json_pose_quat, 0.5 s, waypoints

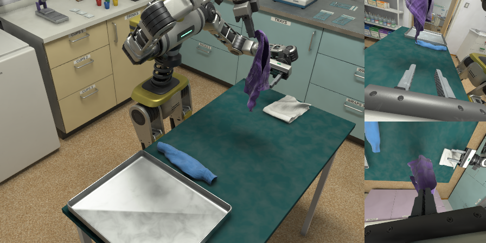R 407 -34 487, 29 20 -94, -31 95 11, 3. L 408 191 175, -8 -95 -31, -100 9 0, 44. Base. Camera 881 -1111 1003, -45 64 -62, 81 58 1
{"right": {"position": [0.407, -0.034, 0.487], "rotation": [0.161, -0.145, 0.973, 0.079], "gripper": 0.003}, "left": {"position": [0.408, 0.191, 0.175], "rotation": [0.435, 0.546, -0.596, 0.398], "gripper": 0.044}, "base": [0.000, 0.000, 0.000]}

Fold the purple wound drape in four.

{"right": {"rotation": [0.162, -0.146, 0.973, 0.080], "gripper": 0.004}, "left": {"position": [0.408, 0.191, 0.174], "rotation": [0.435, 0.546, -0.595, 0.397]}}
